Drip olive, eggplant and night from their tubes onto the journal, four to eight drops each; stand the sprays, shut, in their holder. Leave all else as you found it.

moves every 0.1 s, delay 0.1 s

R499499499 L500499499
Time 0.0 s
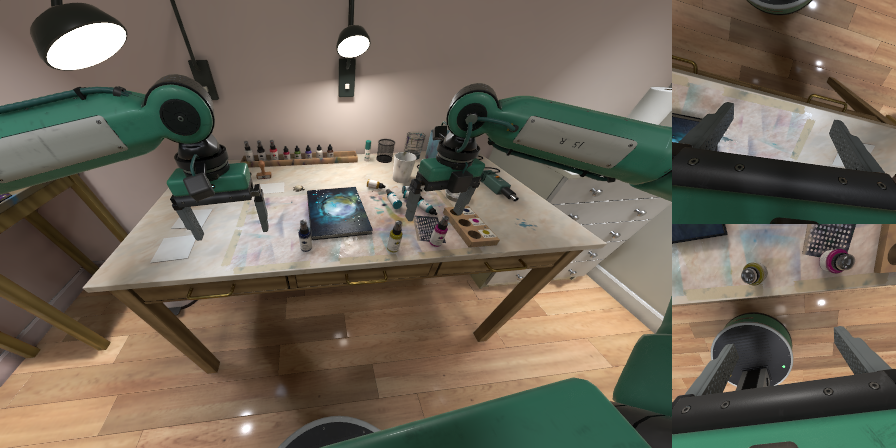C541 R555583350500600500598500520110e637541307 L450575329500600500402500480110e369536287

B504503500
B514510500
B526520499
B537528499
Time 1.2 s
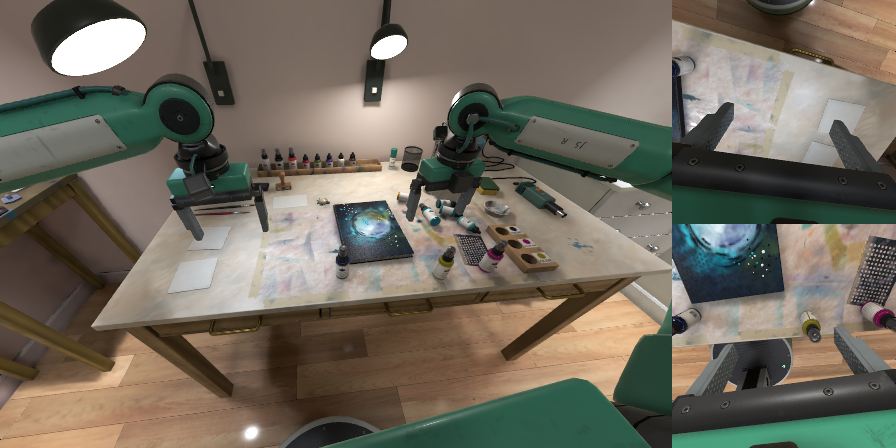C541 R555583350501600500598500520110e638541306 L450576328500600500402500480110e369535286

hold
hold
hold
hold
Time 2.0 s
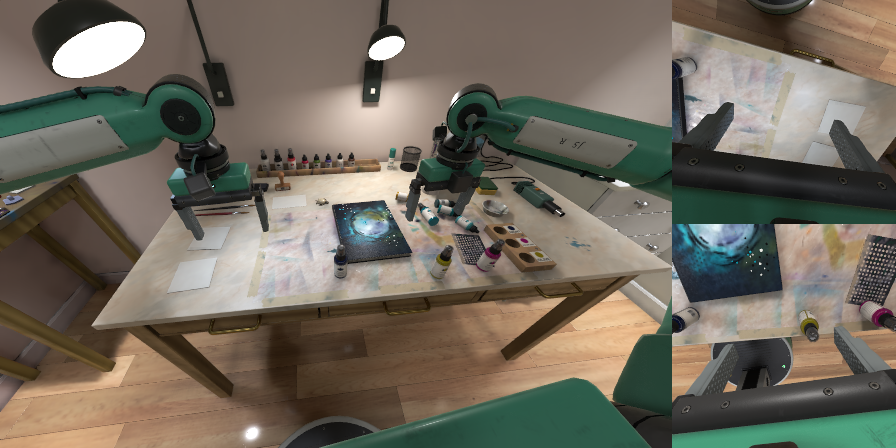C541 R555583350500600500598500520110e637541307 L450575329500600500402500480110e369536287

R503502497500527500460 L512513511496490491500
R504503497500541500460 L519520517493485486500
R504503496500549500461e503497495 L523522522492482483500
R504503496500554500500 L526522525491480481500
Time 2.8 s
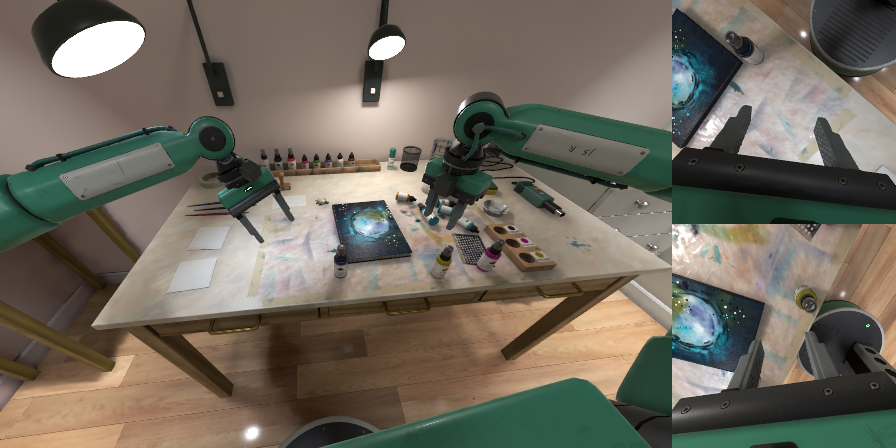C541 R558586348500600500553500415048e639541303 L467588346543590490427528437072e371552294

R503502496500554500500e502497496 L525499526491479480500e504521506
R504503496500555500500 L525497527491479480500e505519505
R504503496500554500500e501501498 L525495528492480481500e506521505
R504503496500554500500e502500497 L524495528491480481500e507524505
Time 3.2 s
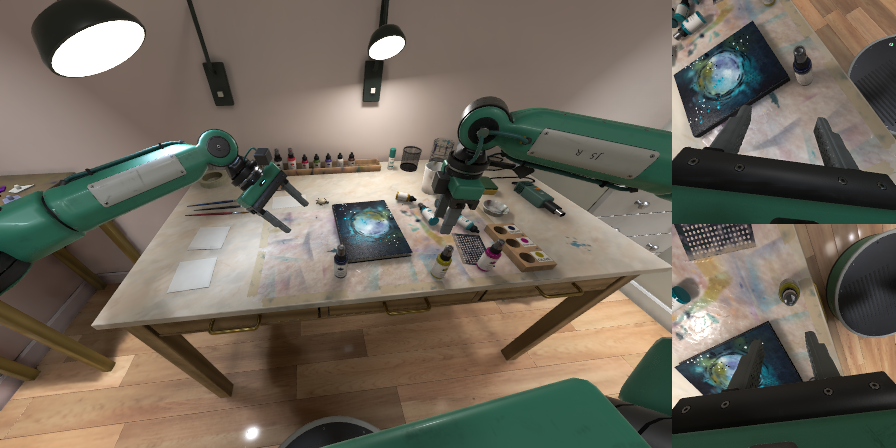C541 R560587347500600500478500403048e641540301 L477588358569573496459534416072e373560296

R503502497500554500500e502498497 L524495529491479480500e507523505
R504503497500555500500 L523496529491479480500
R504503496500555500500 L523495529491479480500
R504502496500555500500 L522494530491479480500
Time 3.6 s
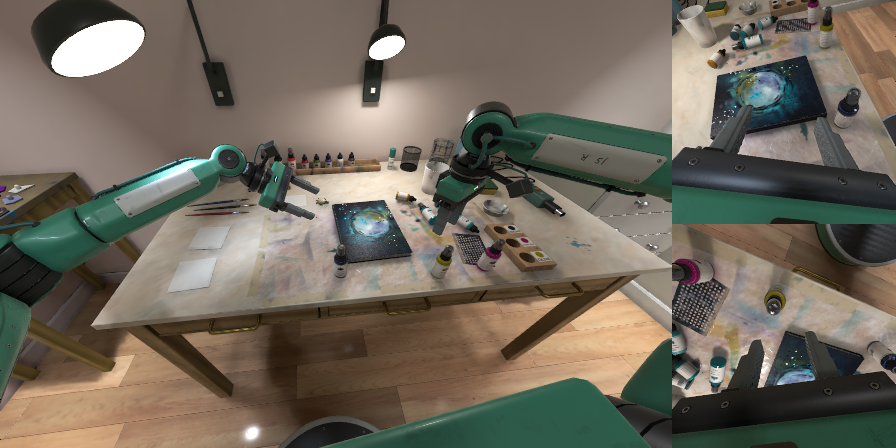C541 R562589346500600500416500446048e642541299 L487586370585551510494529404072e376570298

R503502496500554500500e502498497 L522495530491479481500
R503503496500554500500e501497497 L521496529491479481500
R504503496500554500500e501499497 L519499526492479481500
R504503496500555500500e502499496 L516502521493482483500
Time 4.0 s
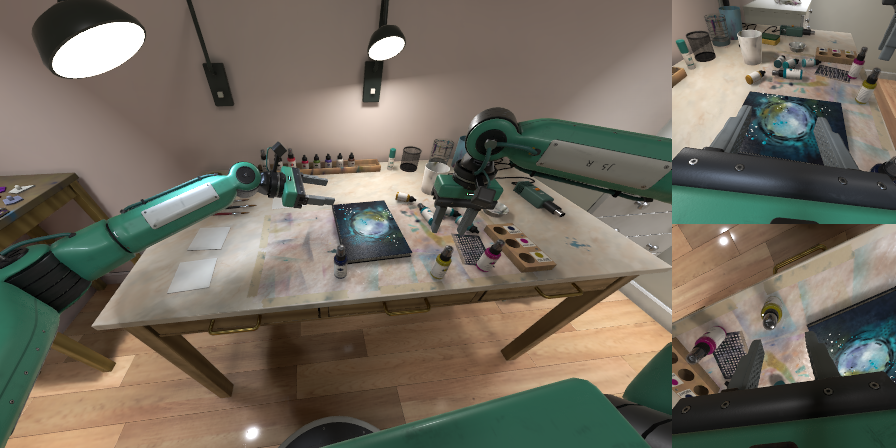C541 R564591345500600500405500530048e644541296 L497586385590527535533510406072e382579301

R504502497500555500500 L514505517494485486500
R503502496499554500500 L515511515497491492500
R504503496499554500500 L516520514
R504503497500554500500 L517527512
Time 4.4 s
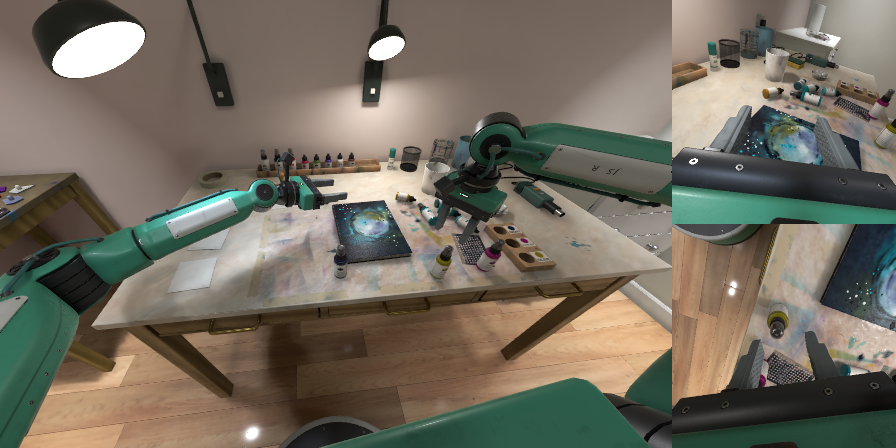C541 R566592344500600500454500589048e645542295 L504591392587518546546500411072e388584303

R504503497500552500500e502499496 L516531509500500500500
R503503496500539500500 L514529505
R503502496500523500500 L510522503
L505512501
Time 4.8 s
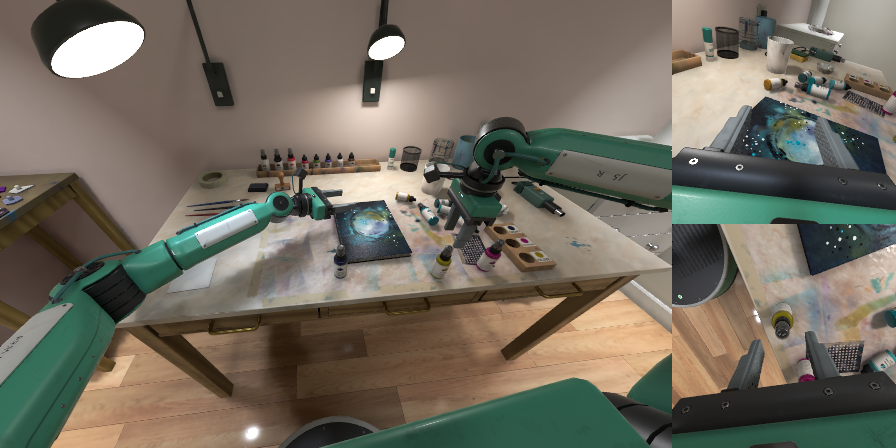C541 R568594343500600500509500600048e647543292 L510603395587518545546500411072e396594304

R500500498500503500500
hold
hold
hold
hold
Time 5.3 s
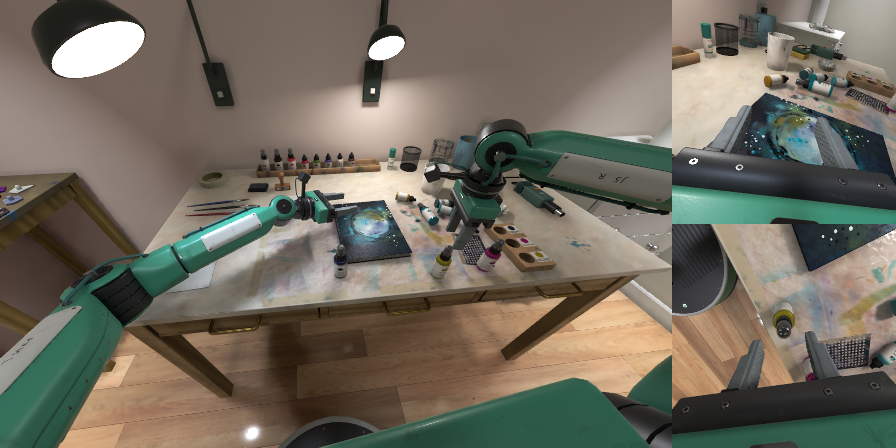C541 R568594343500600500511500599048e647543292 L510604396587518546546500411072e396595304

R499498499 L499498499
R499498498 L499497498
R499498498
hold
L499499499
hold
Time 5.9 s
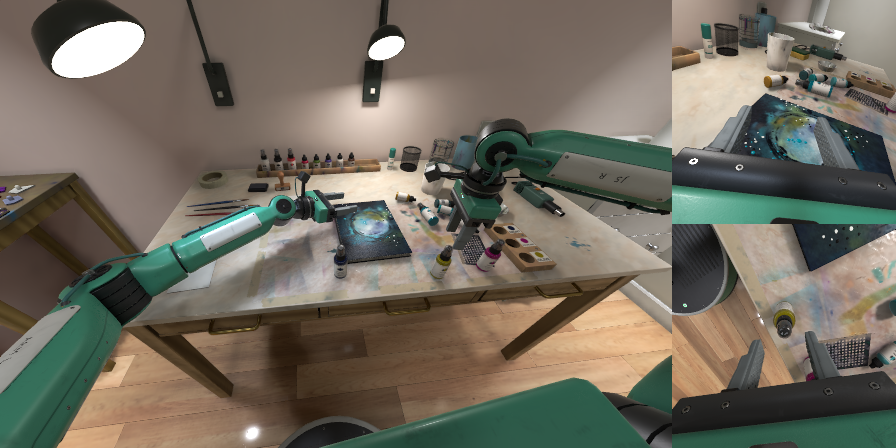C541 R568594342500600500511500599048e647543292 L510603396587518546546500411072e396594304

R499504499
R499513499500500499500
R500522499
R499527500
R499526500
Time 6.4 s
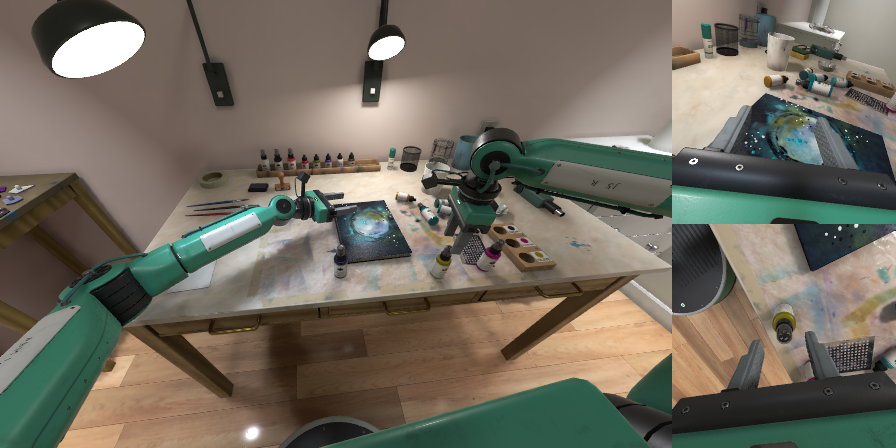C541 R568599343500600500511500599048e647544293 L510603396587518546546500411072e396594304

R499522500
R500515499500500500500
hold
hold
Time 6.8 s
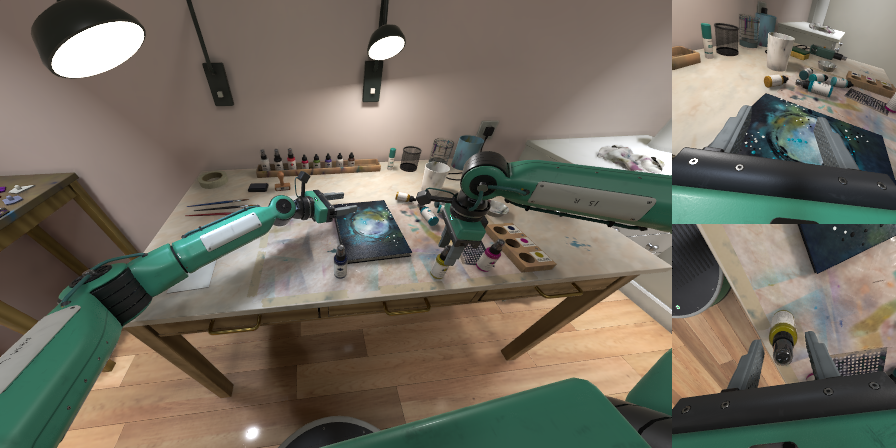C541 R568609343500600500511500599048e647547294 L510603395587518546546500411072e396594304

hold
R499499499
R499499499500500500460
R499499499500500500460
R499499499500500500460
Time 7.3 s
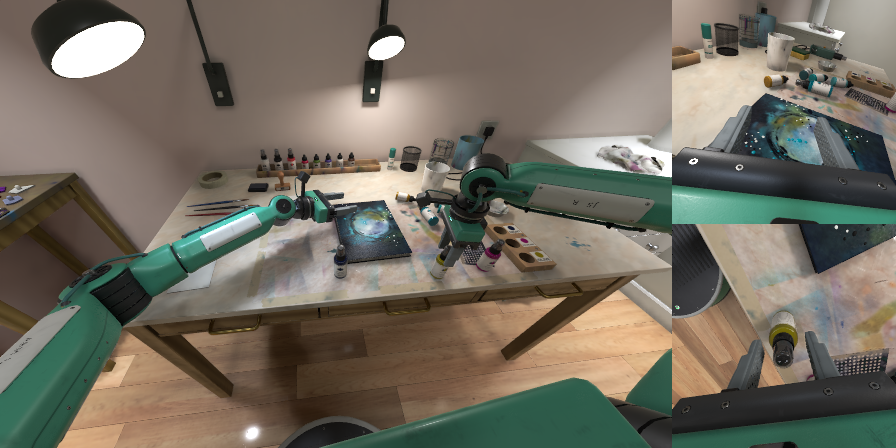C541 R568609343500600500511500599037e647547294 L510603396587518546546500411072e396594304

R499499499500500500474
hold
hold
hold
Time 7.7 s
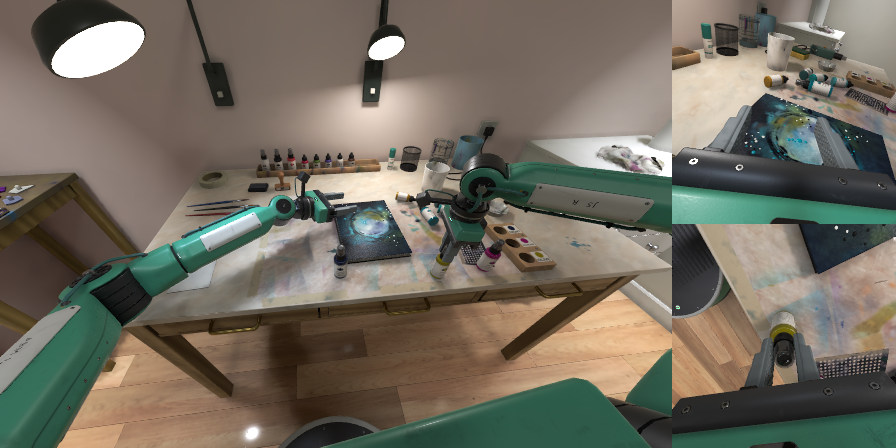C541 R568609343500600500511500599022e647547294 L510603396587518546546500411072e396594304

hold
R500487499 L499501499
R499475499500501500500e499490499 L499504499
R498471501 L499506498
R495475503500502500500 L500505498
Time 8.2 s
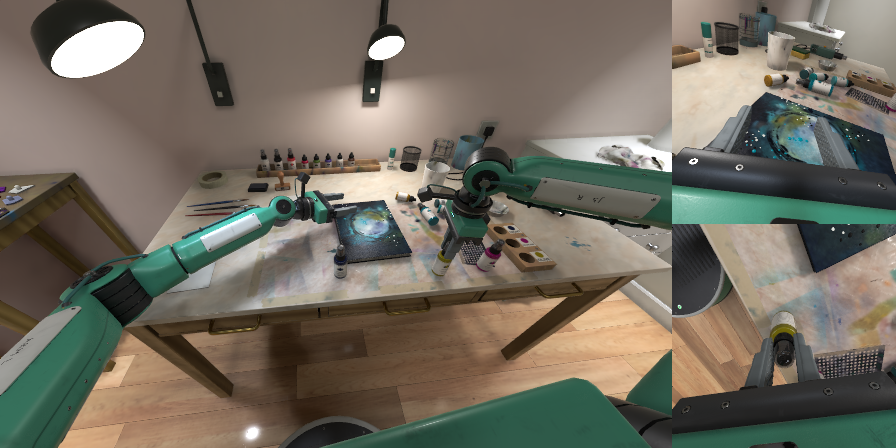C541 R568604343500600500512500599022e647545293 L510604396587518546546500411072e396595304

R492482508500502500500 L500503499
R488489514500502500500
R481494522500502500500
R474497530500502500500 L499499499
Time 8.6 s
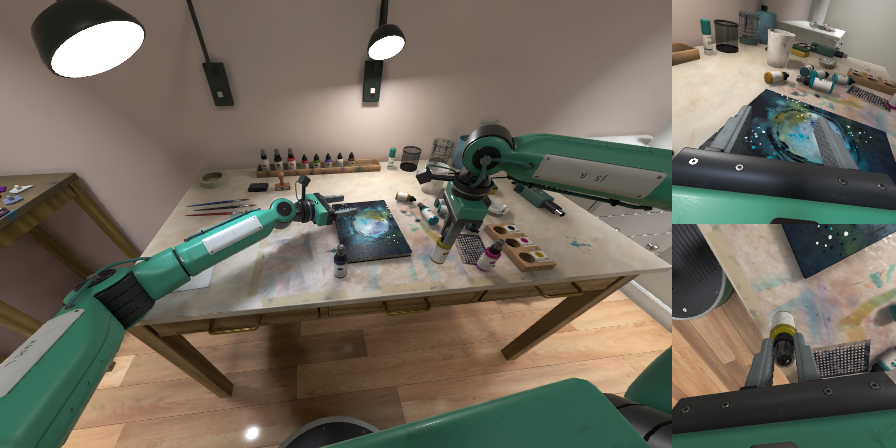C541 R564597348500600499515501599022e642539299 L510606396587518546546500411072e396597304

R468499537501503500500
R465499541e461483539
R464498543501502500500
R464498544501502500500
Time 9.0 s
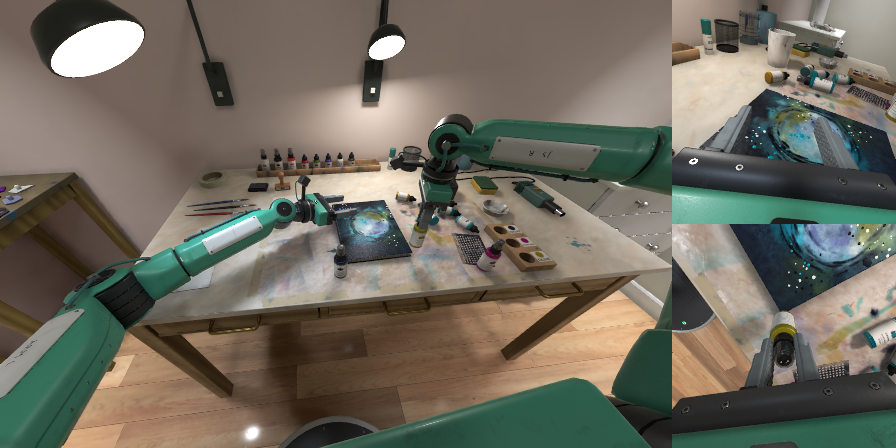C541 R553597361500600499518501598022e631535311 L510606395587518546546500411072e397597304

R463499544501502500500
R463498544501502500500
R463498544501502500500
R464498543501503500500e450500528
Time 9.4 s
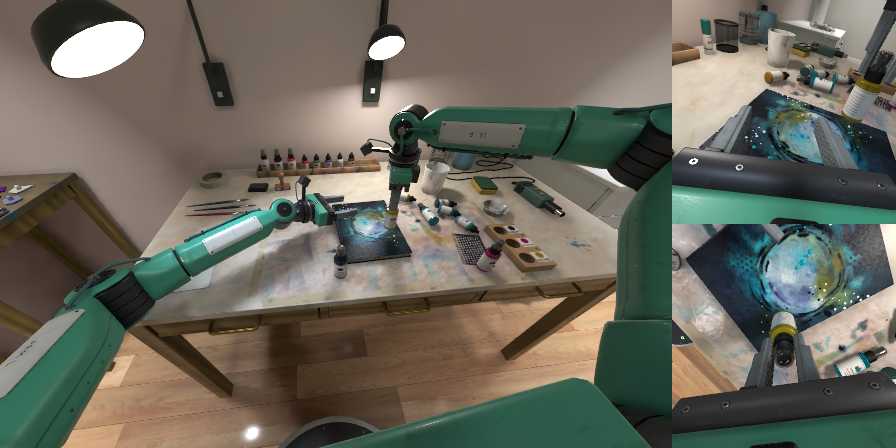C541 R537597379500600499520501598022e613532325 L510606395587518546546500411072e397597304

R465498537e451500524
R466498529501502500500
R469498519501502501500
R472499509501502501500
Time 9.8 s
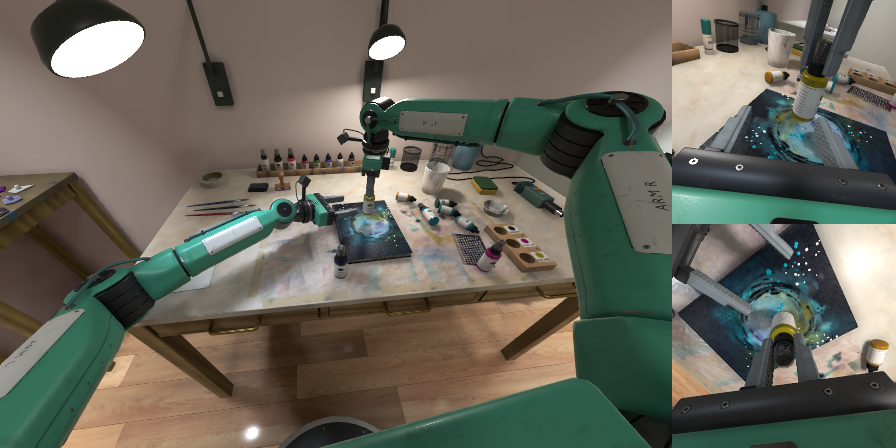C541 R523597395501600499524500597022e594532334 L510606395587518546546500411072e397597303

R475498499501502500500
R474498491500502500500
R475498488500502500500
R478499488
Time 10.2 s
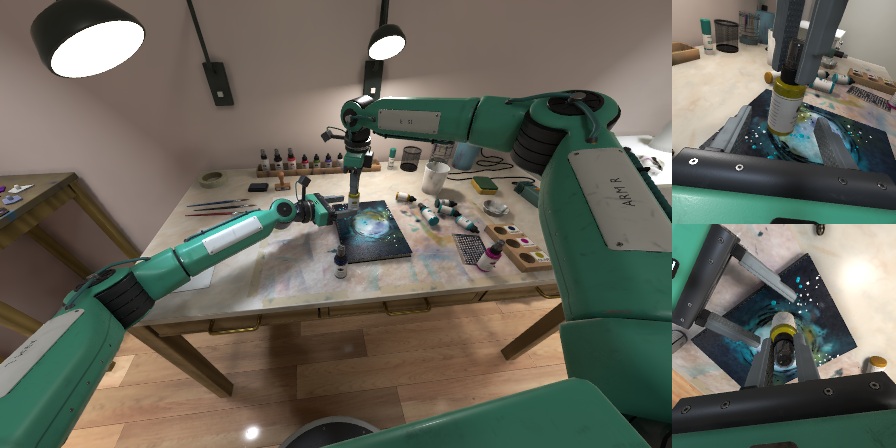C541 R512597396500600500526500596022e585532337 L510606395587518546546500411072e397597303

R486499492
hold
hold
hold
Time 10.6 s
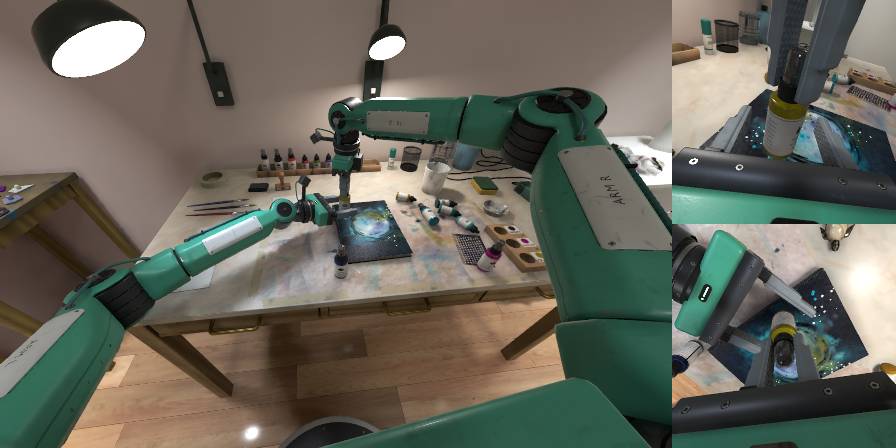C541 R506597393500600500527500596022e581531338 L510606395587518546546500411072e397597303

hold
L500494499500500500460
L500491500500500500460
L500492500500500500460
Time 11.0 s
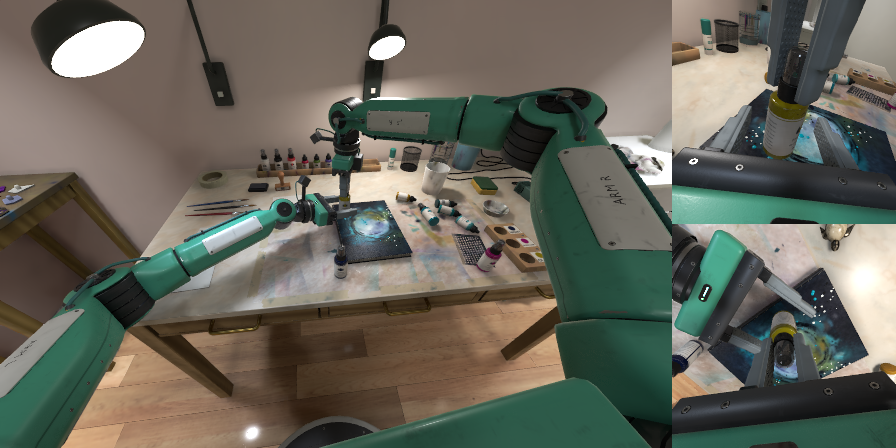C541 R506597393500600500527500596022e581531338 L510605395587518546546500411053e397595304

L500497500500500500460
L500498499500500500490
L500498499500500500490
L500498499500500500490
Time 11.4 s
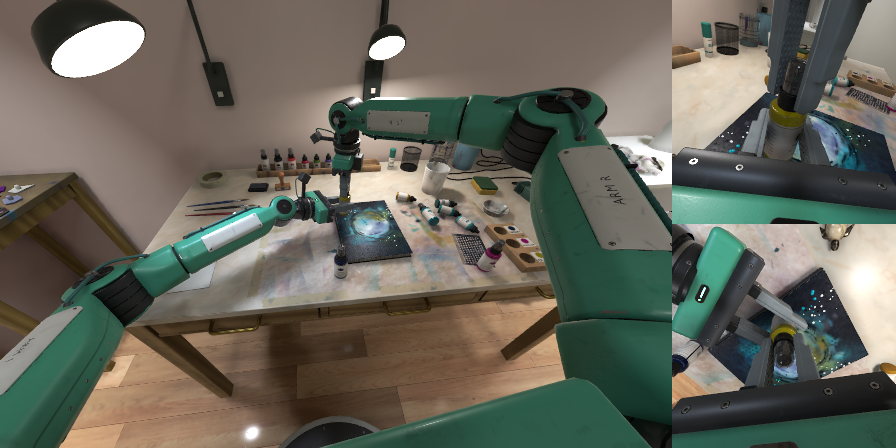C541 R506597393500600500527500596022e581531338 L510604396587518546546500411032e397595304

hold
hold
hold
R499499498500477500500
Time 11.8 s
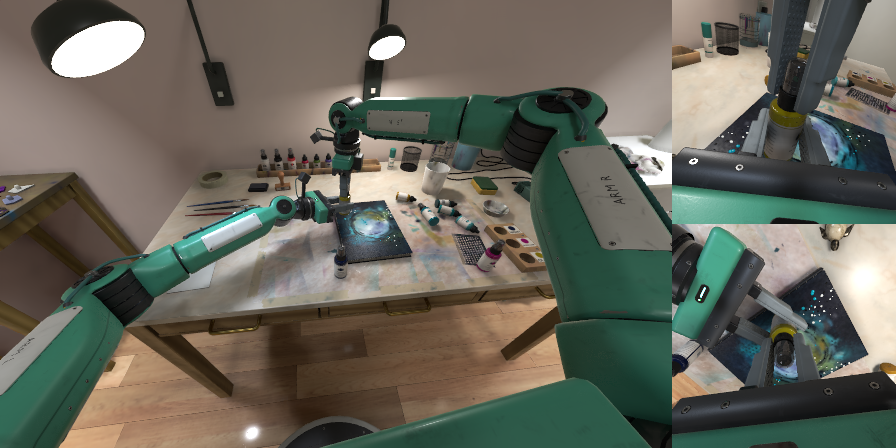C541 R506597393500600500527500596022e581531338 L510604396587518546546500411032e397595304

R499499498500455500500
R500500499500443500500
R500500499500442500500
R500499499501442500500e499507502
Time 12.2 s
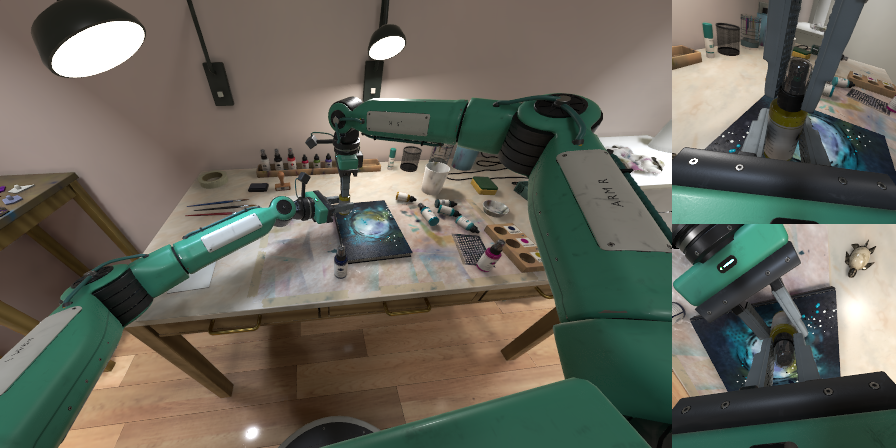C541 R506597393500600500478500597022e582534338 L510604396587517546547500412032e397595304

R500499499501443500500
R500499498501443500500 L501498498500500500500
R500500499501443500500
R500500499501443500500
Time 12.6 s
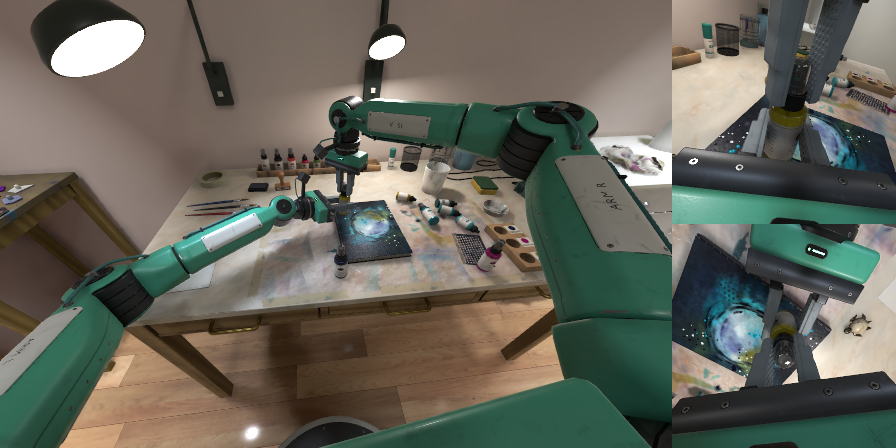C541 R506596393500600500409500541022e583537339 L510604396587517546546500411032e397596304

R499500499501442500500
R499499499501443500500e497505502
R499499499501443500500
R499499499501443500500
